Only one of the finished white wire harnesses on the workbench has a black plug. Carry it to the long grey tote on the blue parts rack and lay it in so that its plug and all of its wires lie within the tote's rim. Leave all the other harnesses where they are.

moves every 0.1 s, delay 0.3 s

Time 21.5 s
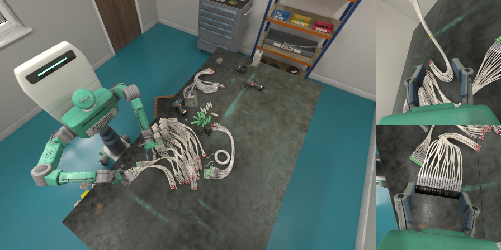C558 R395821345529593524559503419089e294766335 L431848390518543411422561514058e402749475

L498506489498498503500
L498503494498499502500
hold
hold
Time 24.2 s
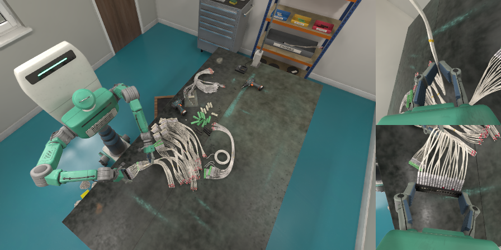C558 R397824351535591524558500418089e293766335 L431846384518552416421558519005e400749474

R506510523500502494500e504501501 L506470516515504494500
R506509523500502493500 L505470516516505494500
R506509522499502493500 L505469516516505494500
R506509522499502494500 L505470516515505494500
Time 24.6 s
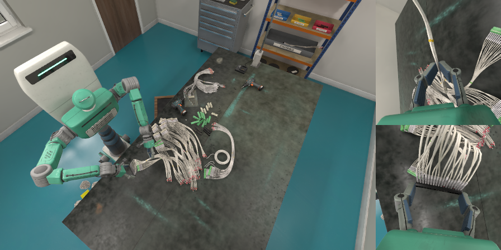C558 R400829360543587523556495417088e293767335 L434834390518569429428558538005e403739488

R506509522500502494500 L504471516515505494500
R505508521500501494500 L504473515515504495500
R504507519500501495500 L504476513514504496500
R504506516500501496500e511497506 L502480511511503496500
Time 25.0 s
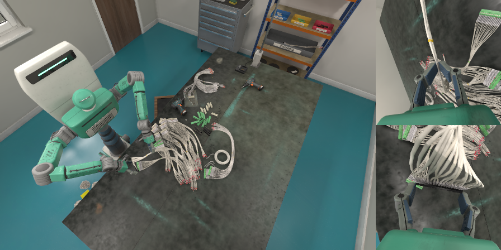C558 R403834369552583521552489415088e296765336 L437821396521581445437554556005e409738500

R503505513500501497500e509498505 L502484509509503497500
R501502509500501497500e507499504 L501489506506502498500
R500500506 L500493504504501499500
hold
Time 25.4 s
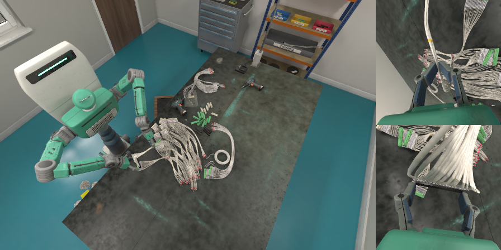C558 R405838377558579520550485414088e300762340 L439811402524589461444546569005e409736503

hold
hold
hold
R500499501500500500528
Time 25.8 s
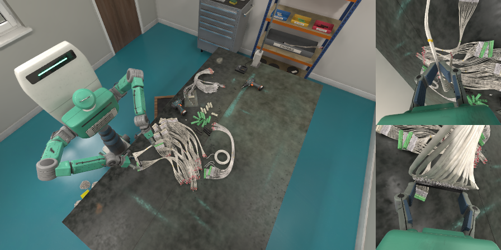C558 R406839379560577520549484414088e301760341 L439808403525591466446542573005e408735502

L500498502
hold
hold
R499498502
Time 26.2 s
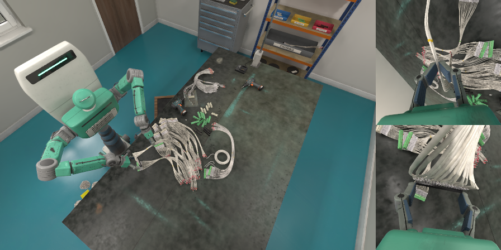C558 R406839379560577520549484414088e301761341 L439808403525591466446542573005e408735502

hold
R498496501 L499498501499499500500
R495492500 L497498502499497500500
R489484498 L494497503499494501500
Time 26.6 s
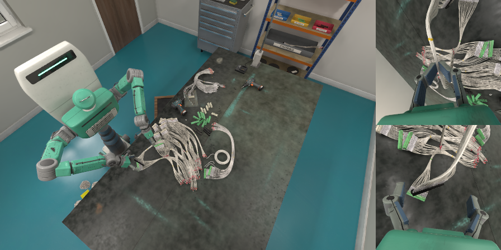C558 R406839379560577520549484414116e301761341 L439808403525591466446542573005e408735502

R482474495 L491495504500490502500
R477466494 L488494505500486503500
R474463493499500500500 L485493505499484504500
R476466494 L485493506499483504500
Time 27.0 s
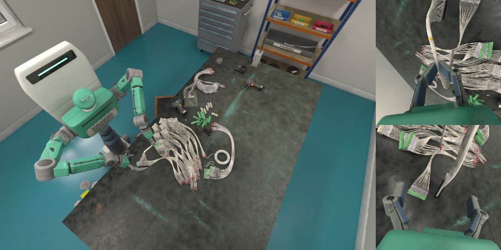C558 R404836378560577520549484414116e298759340 L438808404526591467442542570005e406734502

R481472495e476502494 L485494506499482504500
R487480497 L486494506499482504500
R491486498 L486494506499482504500
R495491500500500500500 L486493506499482504500
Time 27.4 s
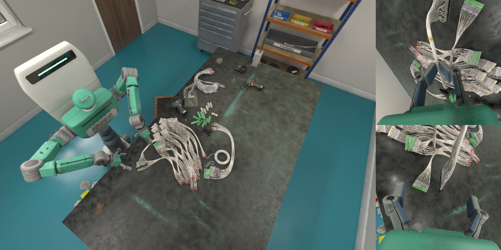C558 R393822375561577519548483414116e284756338 L433806405528592472426539555005e399730500

L485494507499483504500
L485494506499483504500
L486494506499482504500
L486494506499482504500
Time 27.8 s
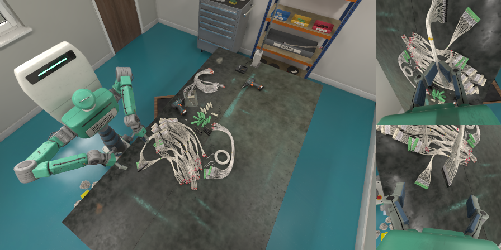C558 R389815374561577519548483414116e277756337 L427804407530593479412535532005e391727498

L485494506499482504500
L485493506499483504500
L485493506499483504500
L485494506499482504500
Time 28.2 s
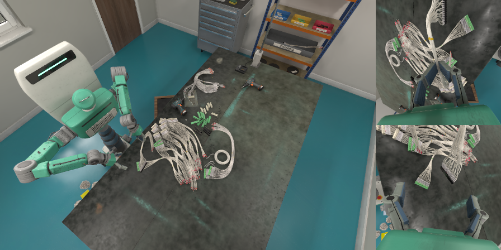C558 R389815374561577519548483414116e278756337 L420802409529595486405530507005e383725496

L485494506499482504500
L485493505499483504500e495500496
L485493506499483505500e502501498
L486494506499482505500e505501499
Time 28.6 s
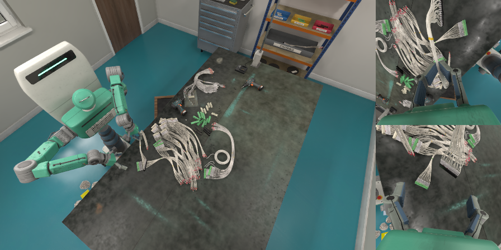C558 R389815374561577519548483414116e278756337 L414800411526596492405524481005e377723494

L486494506499482504500e506501500
L485494506499482504500e503501499
L485494506499482504500e500501499
L484494506499483504500e502501499
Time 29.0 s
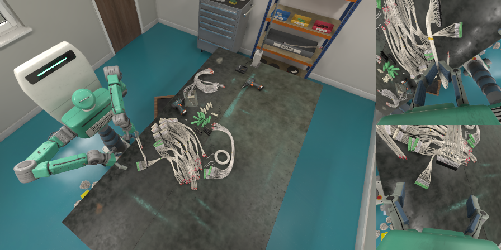C558 R389815374561577519548483414116e278756337 L408798413521598497412518456005e375722495

L485494506499483504500e502500500
L485494506499482504500e497500499
L485493505499482504500e497500499
L485493505499483504500e501500500
